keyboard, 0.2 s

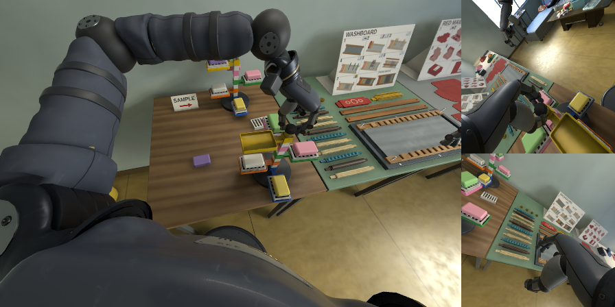R 498 277 168, 1 100 0, 6 0 100, 70, tips 15 4 125, 23 89 126, 6 89 125, -10 40 66, -22 39 60. L 165 314 285, -1 100 0, -97 -1 22, 23, tips 15 -27 124, 24 -66 125, 6 -66 125, -10 -42 56, -22 -42 51. Base. Head 18 57. Camera 1377, 0 84 54, 100 0 0

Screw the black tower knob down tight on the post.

L> e20 x15
